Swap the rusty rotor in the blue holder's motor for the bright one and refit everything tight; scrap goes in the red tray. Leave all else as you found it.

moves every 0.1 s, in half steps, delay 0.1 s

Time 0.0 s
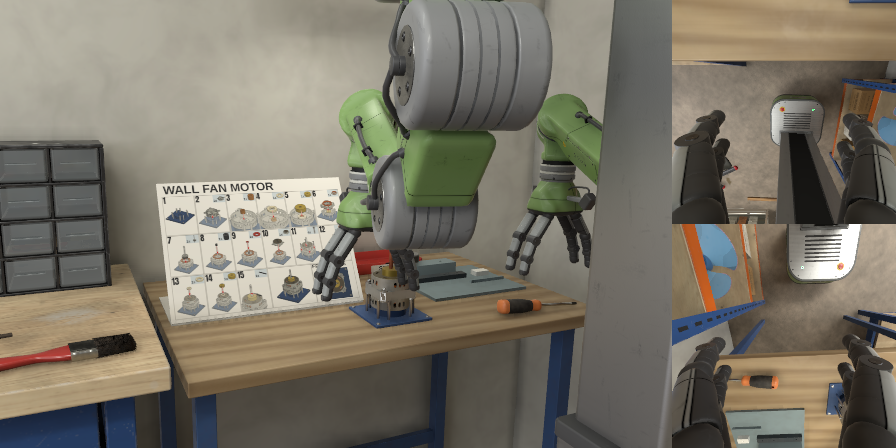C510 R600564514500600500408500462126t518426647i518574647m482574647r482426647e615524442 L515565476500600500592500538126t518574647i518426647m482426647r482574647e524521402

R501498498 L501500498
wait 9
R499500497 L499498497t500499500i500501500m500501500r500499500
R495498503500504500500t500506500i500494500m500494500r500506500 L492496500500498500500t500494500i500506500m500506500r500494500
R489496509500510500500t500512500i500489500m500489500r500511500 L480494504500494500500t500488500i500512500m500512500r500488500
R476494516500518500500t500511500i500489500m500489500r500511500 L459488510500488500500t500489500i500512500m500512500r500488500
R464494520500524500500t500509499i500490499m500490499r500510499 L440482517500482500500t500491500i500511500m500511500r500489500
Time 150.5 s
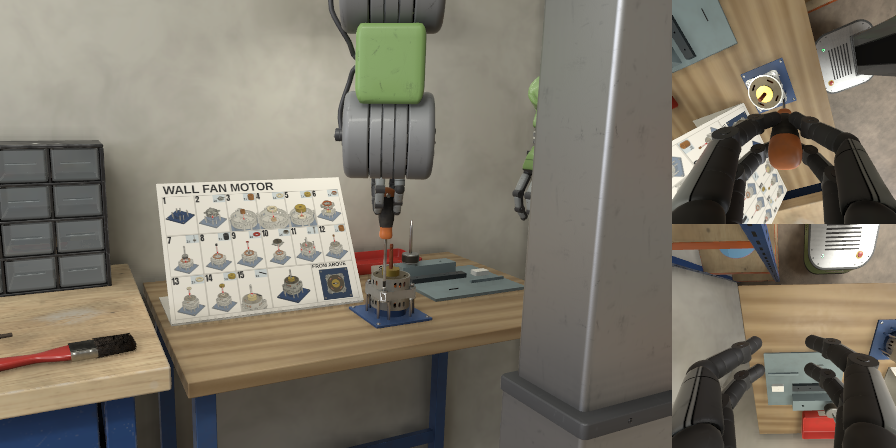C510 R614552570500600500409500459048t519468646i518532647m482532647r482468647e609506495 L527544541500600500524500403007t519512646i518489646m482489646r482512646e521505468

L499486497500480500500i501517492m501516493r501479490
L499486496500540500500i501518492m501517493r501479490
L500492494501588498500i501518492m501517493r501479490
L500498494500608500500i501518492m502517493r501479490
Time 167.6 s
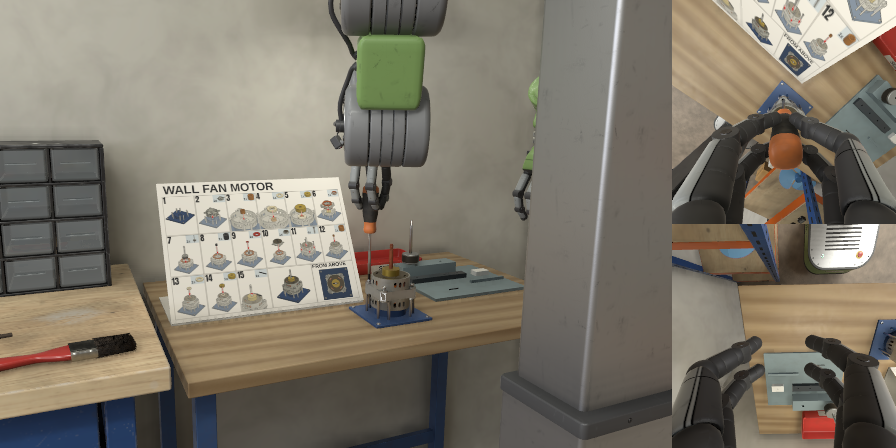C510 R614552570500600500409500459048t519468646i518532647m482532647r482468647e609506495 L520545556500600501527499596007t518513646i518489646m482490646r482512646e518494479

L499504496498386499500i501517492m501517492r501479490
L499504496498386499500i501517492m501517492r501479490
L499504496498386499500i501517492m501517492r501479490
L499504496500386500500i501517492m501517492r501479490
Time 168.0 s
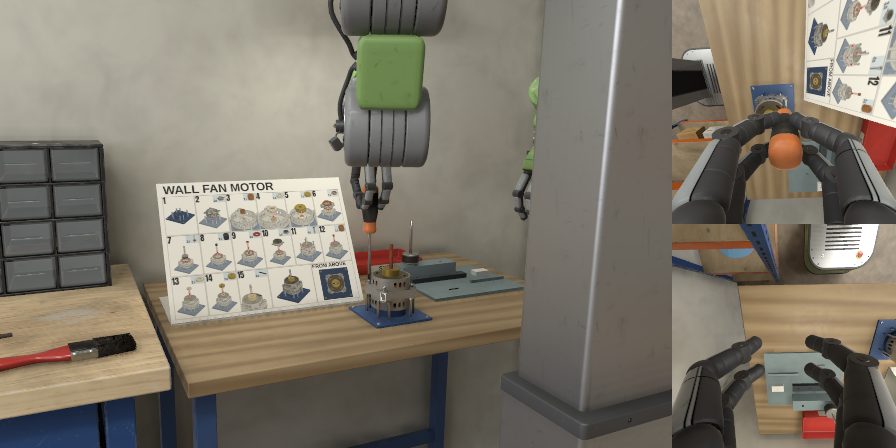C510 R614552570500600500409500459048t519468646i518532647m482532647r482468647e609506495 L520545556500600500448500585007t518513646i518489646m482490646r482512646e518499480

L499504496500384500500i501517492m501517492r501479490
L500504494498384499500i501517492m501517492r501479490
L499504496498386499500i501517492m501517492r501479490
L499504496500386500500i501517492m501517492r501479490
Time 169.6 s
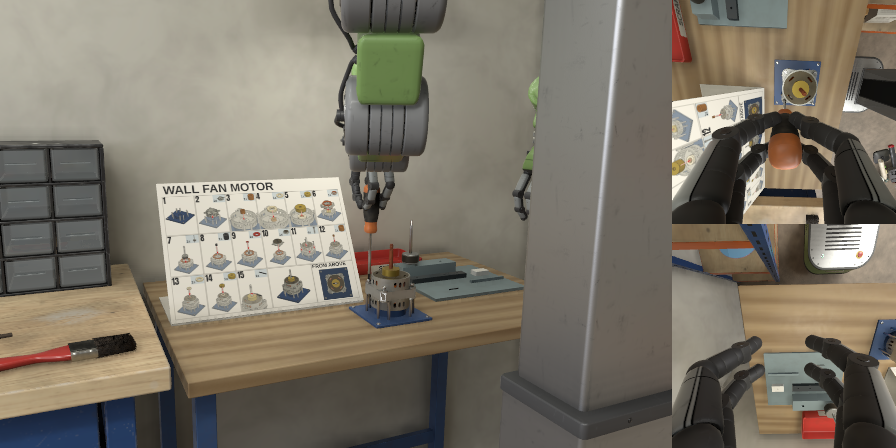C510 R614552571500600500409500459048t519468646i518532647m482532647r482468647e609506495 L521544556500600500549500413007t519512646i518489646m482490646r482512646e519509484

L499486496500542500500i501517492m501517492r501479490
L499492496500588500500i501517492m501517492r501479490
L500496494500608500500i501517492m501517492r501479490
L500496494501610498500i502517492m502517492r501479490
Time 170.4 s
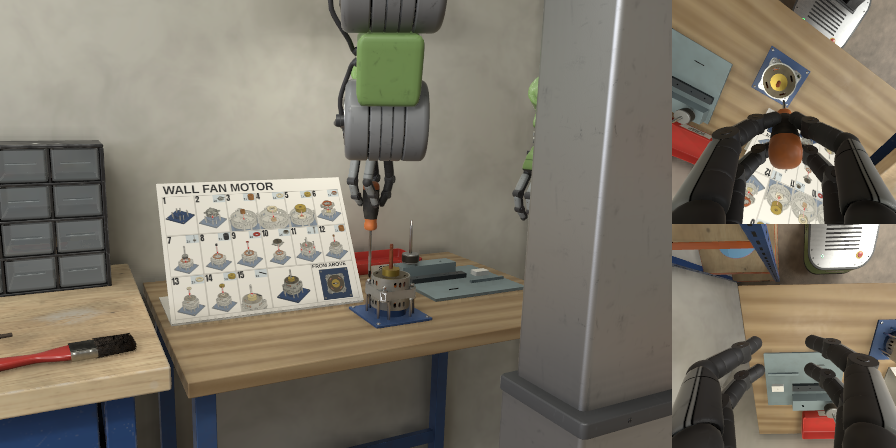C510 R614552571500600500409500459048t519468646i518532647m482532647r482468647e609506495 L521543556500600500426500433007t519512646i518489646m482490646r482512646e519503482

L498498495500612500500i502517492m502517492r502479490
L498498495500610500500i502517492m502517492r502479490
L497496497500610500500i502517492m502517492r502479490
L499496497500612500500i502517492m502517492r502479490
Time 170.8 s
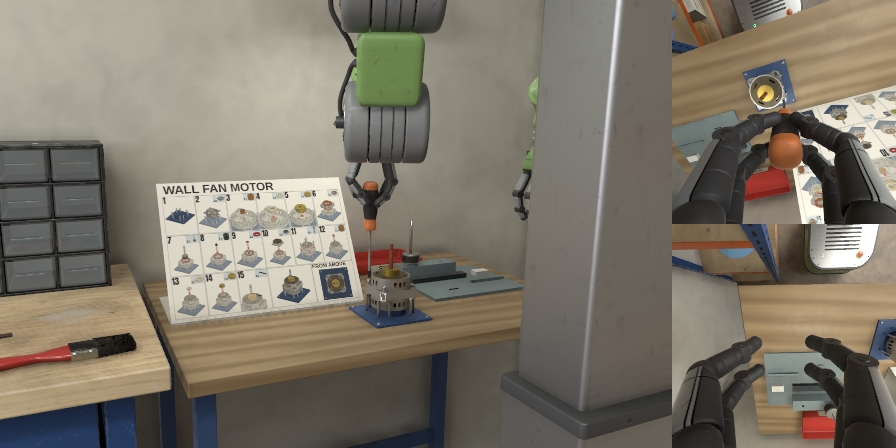C510 R614552571500600500409500459048t519468646i518532647m482532647r482468647e609506495 L520543556500600499400500509007t519512646i518489646m482490646r482512646e519499481

L499498497501612498500i502517492m502517492r502479490
L499500496501612498500i502517492m502517492r502479490
L498498495502612501500i502517492m502517492r502479490
L499498497502612501500i502517492m502517492r502479490
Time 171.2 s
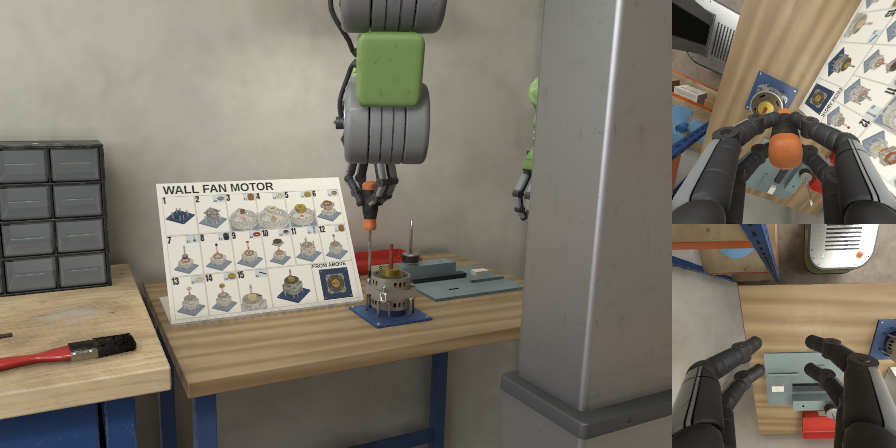C510 R614552571500600500409500459048t519468646i518532647m482532647r482468647e609506495 L520543556500600500440500580007t519512646i518489646m482490646r482512646e519495480

L499498497500612500500i502517492m502517492r502479490
L499496497500612500500i502517492m502517492r502479490e499492504
L497498497500612500500i502517492m502517492r502479490
L499498497500612500500i502517492m502517492r502479490e499498502
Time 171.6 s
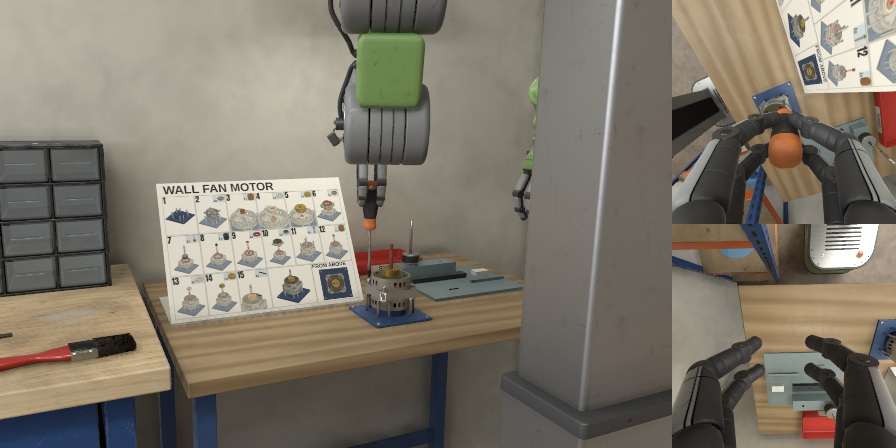C510 R614552571500600500409500459048t519468646i518532647m482532647r482468647e609507495 L520543556500600500518500598007t519512646i518489646m482490646r482512646e519492480

L499496497501612498500i502517492m502517492r502479490e499500502
L499498497501610498500i502517492m502517492r502479490
L499500497500598500500i502517492m502517492r502479490
L499504496500580500500i502517492m502517492r502479490
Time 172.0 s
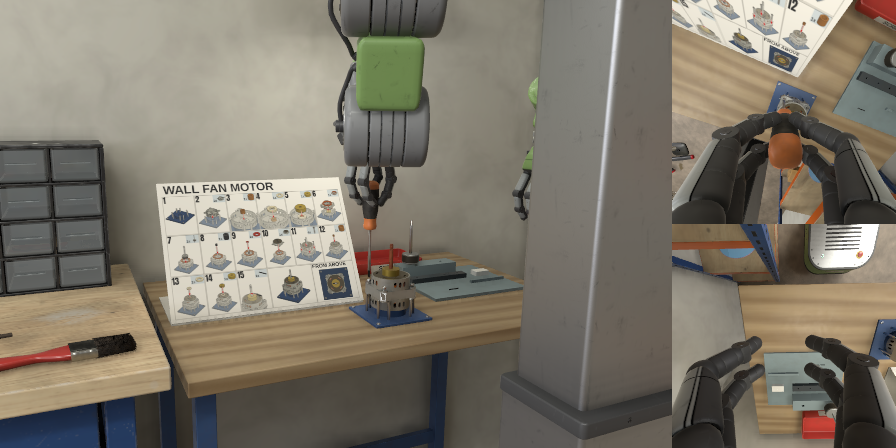C510 R614552571500600500409500459048t519468646i518532647m482532647r482468647e609507495 L520543556500600500583500556007t519512646i518489646m482490646r482512646e519491480

L499508496502546501500i502517492m502517492r502479490
L499512497502510501500i502517492m502517492r502479490
L499508497500470500500i502517492m502517492r502479490
L498504495500446500500i502517492m502517492r502479490
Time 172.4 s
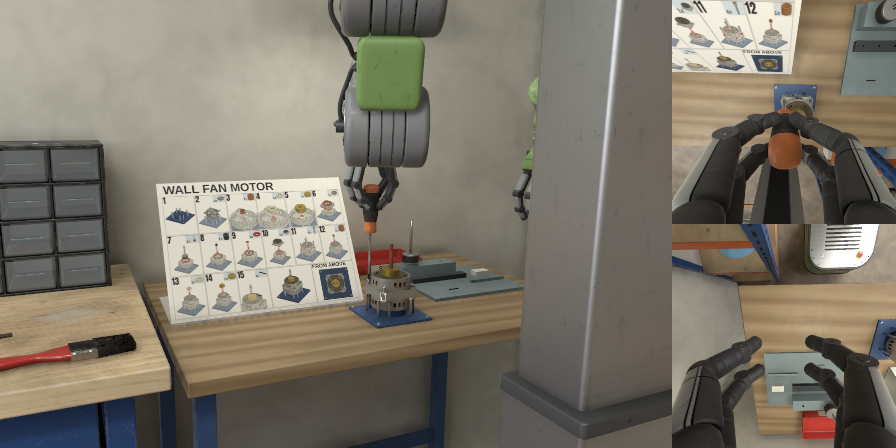C510 R614552570500600500409500459048t519468646i518532647m482532647r482468647e609507495 L520545556500600500589500546007t519512646i518489646m482490646r482512646e519491479

L498504495500458500500i502517492m502517492r502479490
Li502517492m502517492r502479490
Li502517492m502517492r502479490
L499504497500498500500i502517492m502517492r502479490
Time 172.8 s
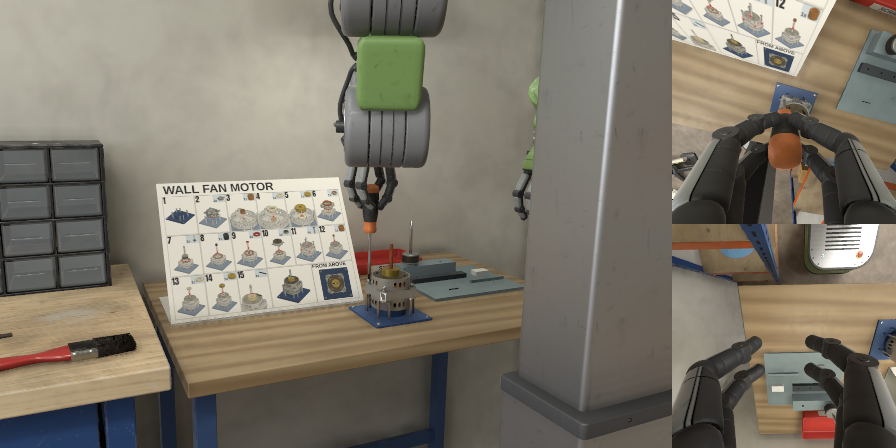C510 R614552570500600500409500459048t519468646i518532647m482532647r482468647e609507495 L520545556500600500579500561007t519512646i518489646m482490646r482512646e519493479

Li502517492m502517492r502479490
Li502517492m502517492r502479490
L498504495500492500500i502517492m502517492r502479490
L498504495500452500500i502517492m502517492r502479490
L498504495498412499500i502517492m502517492r502479490
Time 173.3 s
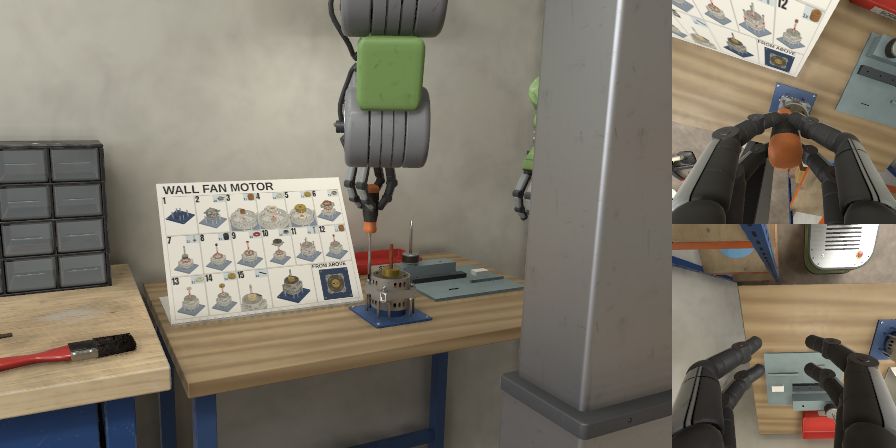C510 R614552570500600500409500459048t519468646i518532647m482532647r482468647e609507495 L520545556500600501570500572007t519512646i518489646m482490646r482512646e519494479

L498504495498390499500i502517492m502517492r502479490
L499504496500386500500i502517492m502517492r502479490
L500504494500386500500i502517492m502517492r502479490
L500504494500386500500i502517492m502517492r502479490
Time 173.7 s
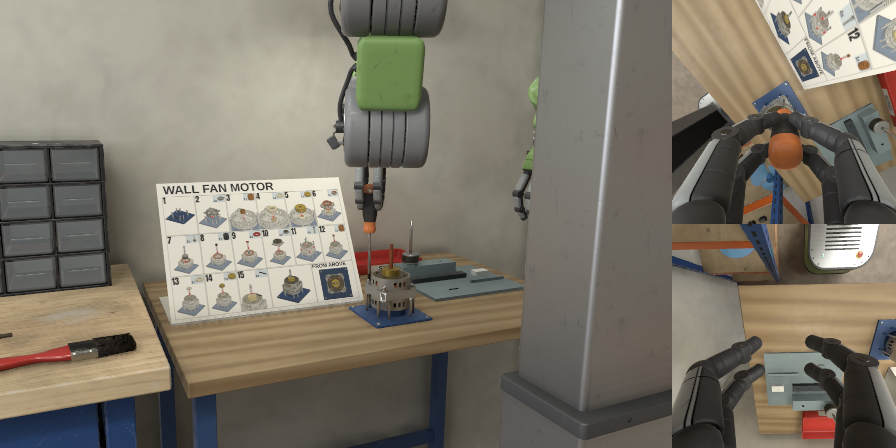C510 R614552571500600500409500459048t519468646i518532647m482532647r482468647e609507495 L520544556500600500496500600007t519512646i518489646m482490646r482512646e519498480

L499504496498386499500i502517492m502517492r502479490
L499504496498384499500t498491496i502517492m502517492r502479490
L499504496500384500500i502517492m502517492r502479490
L499504496500386500500i502517492m502517492r502479490
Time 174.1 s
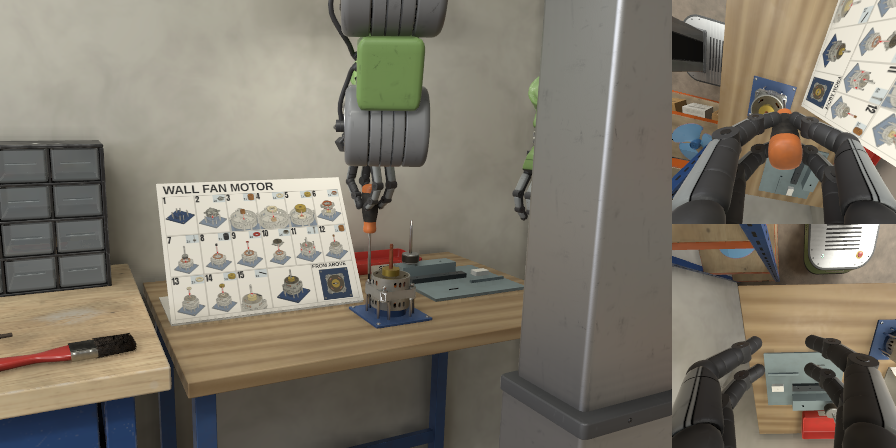C510 R614552570500600500409500459048t519468646i518532647m482532647r482468647e609507495 L520544556500600501424500564007t518513646i518489646m482490646r482512646e519503481

L499504496498386499500i502517492m502517492r502479490
L499504496498386499500i502517492m502517492r502479490e501506504
L499504496500386500500i502517492m502517492r502479490
L499504496500386500500i502517492m502517492r502479490
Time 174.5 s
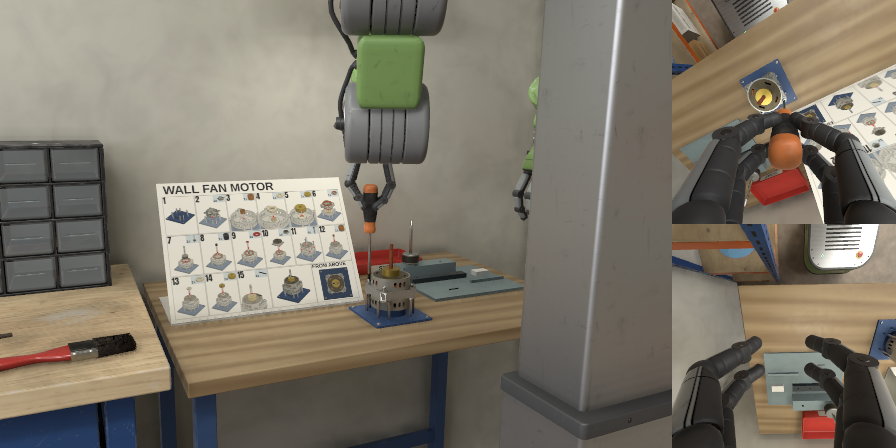C510 R614552571500600500409500459048t519468646i518532647m482532647r482468647e609506495 L520544556500600500401500487007t518513646i518489646m482490646r482512646e519505482

L499504496500386500500i502517492m502517492r502479490
L499504497500386500500i502517492m502517492r502479490
L499504497500386500500i502517492m502517492r502479490
L499504497500384500500i502517492m502517492r502479490
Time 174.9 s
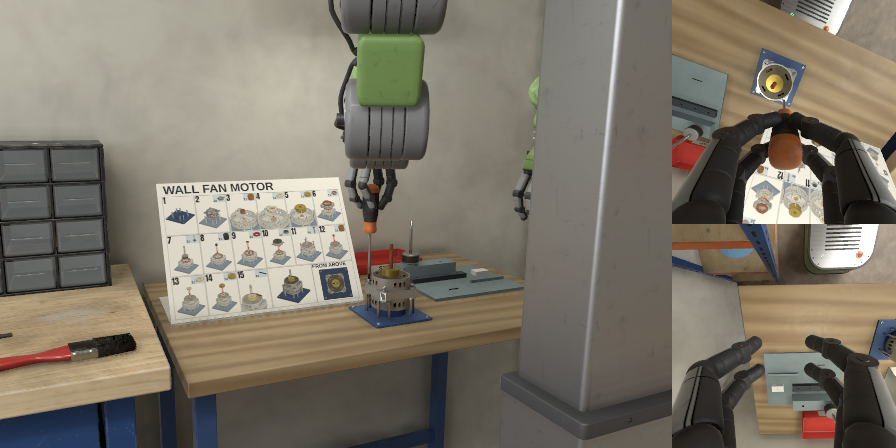C510 R614552570500600500409500459048t519468646i518532647m482532647r482468647e609506495 L521544556499600500442500418007t518513646i518489646m482490646r482512646e519509483

L499504497501384498500i502517492m502517492r502479490
L499504496501386498500i502517492m502517492r502479490
L499504496500386500500i502517492m502517492r502479490
L499502496498394499500i502517492m502517492r502479490
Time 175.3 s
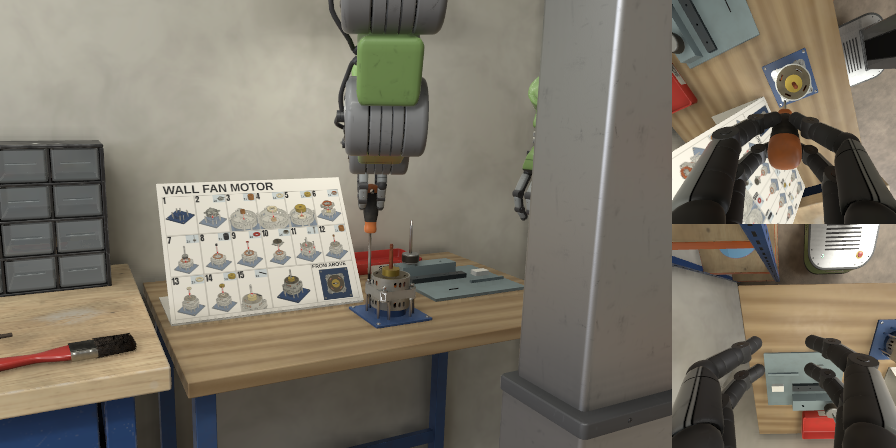C510 R614552570500600500409500459048t519468646i518532647m482532647r482468647e609506495 L521544556500600500522501402007t518513646i518489646m482490646r482512646e519510484

L499494496498432499500i502517492m502517492r502479490
L498486495500480500500i502517492m502517492r502479490
L499486496502540501500i502517492m502517492r502479490
L499492496501588498500i502517492m502517492r502479490
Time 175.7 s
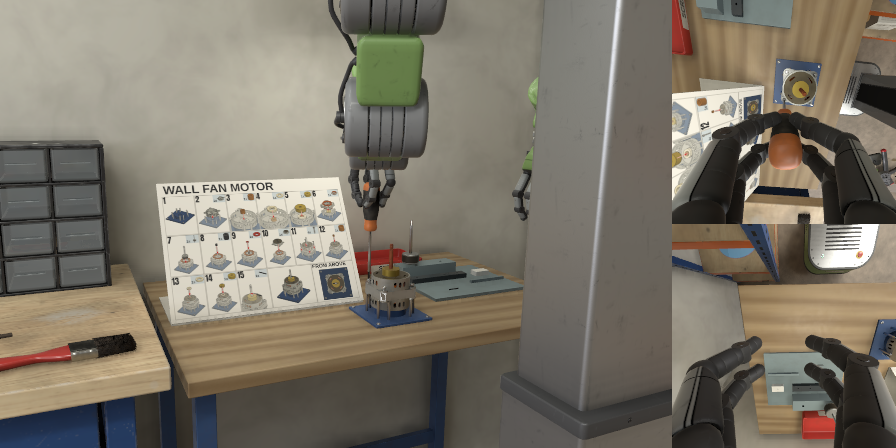C510 R614552571500600500409500459048t519468646i518532647m482532647r482468647e609506495 L521543556500600500537500407007t518513646i518489646m482490646r482512646e519508484

L499496496501608498500i502517492m502517492r502479490
L499496496500612500500i502517492m502517492r502479490
L499498496500612500500i502517492m502517492r502479490
L499498496500612500500i502517492m502517492r502479490
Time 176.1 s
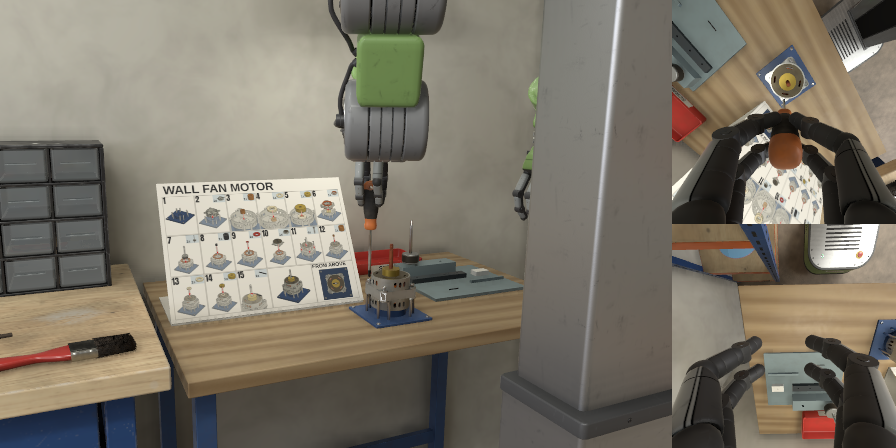C510 R614552570500600500409500459048t519468646i518532647m482532647r482468647e609506495 L521542556500600500458500409007t518513646i518489646m482490646r482512646e519504483

L498498495500610500500i502517492m502517492r502479490
L498496495500610500500i502517492m502517492r502479490
L498498495500612500500i502517492m502517492r502479490
L499498496500612500500t499490496i502517492m502517492r502479490
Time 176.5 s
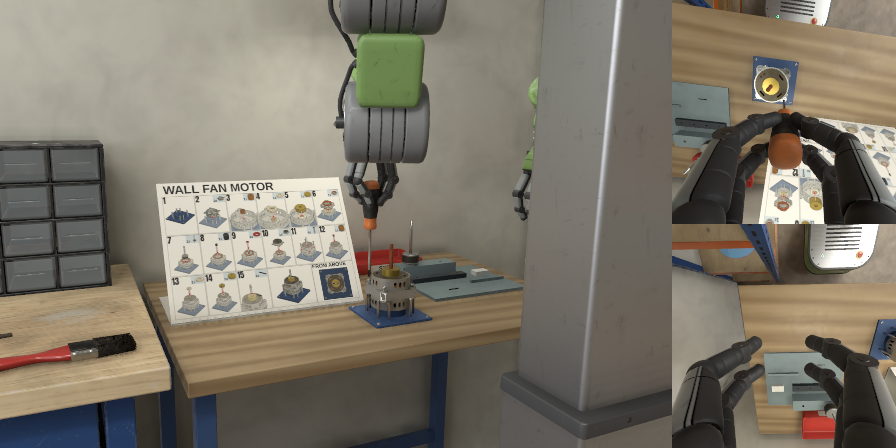C510 R614552571500600500409500459048t519468646i518532647m482532647r482468647e609506495 L520543556500600500405500469007t518513646i518489646m482490646r482512646e519501481

L499498497501612498500i502517492m502517492r502479490
L499498497501612498500i502517492m502517492r502479490
L497498497500612500500i502517492m502517492r502479490
L497498497502612501500i502517492m502517492r502479490
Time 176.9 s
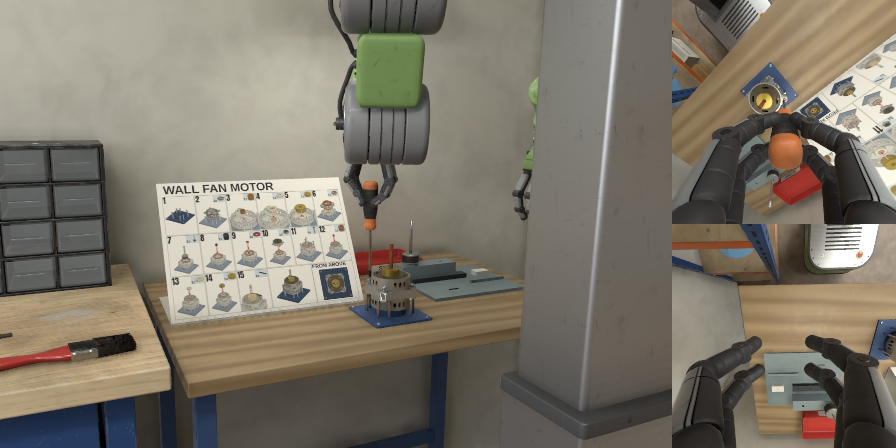C510 R614552571500600500409500459048t519468646i518532647m482532647r482468647e609506495 L520543556500600499413500550007t518513646i518489646m482490646r482512646e519496480

L499498496502612501500i502517492m502517492r502479490
L499498496500612500500i502517492m502517492r502479490
L499498497500612500500i502517492m502517492r502479490
L497496497500610500500i502517492m502517492r502479490e499494504
